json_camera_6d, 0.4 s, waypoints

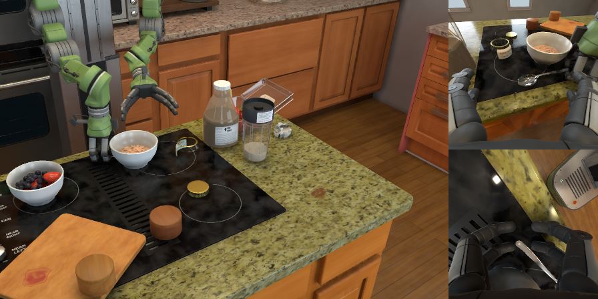R -376 22 1446, -4 85 52, -1 -52 85, 23, tips 18 -18 131, 18 20 131, -18 20 130, -18 -21 130. L -246 -120 1533, 27 82 -51, -95 14 -28, 126, tips 18 87 138, 18 -87 139, -18 -87 139, -18 87 139. Camera 779, 3 -85 -52
{"right": {"position": [-0.376, 0.022, 1.446], "rotation": [-0.999, -0.031, -0.027, -0.007, -0.523, 0.852], "gripper": 0.023, "thumb": [0.018, -0.018, 0.131], "index": [0.018, 0.020, 0.131], "middle": [-0.018, 0.020, 0.130], "ring": [-0.018, -0.021, 0.130]}, "left": {"position": [-0.246, -0.120, 1.533], "rotation": [0.160, -0.561, -0.812, -0.950, 0.136, -0.281], "gripper": 0.126, "thumb": [0.018, 0.087, 0.138], "index": [0.018, -0.087, 0.139], "middle": [-0.018, -0.087, 0.139], "ring": [-0.018, 0.087, 0.139]}}

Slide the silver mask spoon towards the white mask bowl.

{"right": {"position": [-0.385, 0.019, 1.452], "rotation": [-0.974, 0.081, -0.209, -0.221, -0.517, 0.827], "gripper": 0.011, "thumb": [0.018, -0.014, 0.130], "index": [0.018, 0.012, 0.131], "middle": [-0.018, 0.013, 0.130], "ring": [-0.018, -0.014, 0.130]}, "left": {"position": [-0.246, -0.120, 1.533], "rotation": [0.160, -0.557, -0.815, -0.949, 0.140, -0.282], "gripper": 0.126, "thumb": [0.018, 0.087, 0.138], "index": [0.018, -0.087, 0.139], "middle": [-0.018, -0.087, 0.139], "ring": [-0.018, 0.087, 0.138]}}
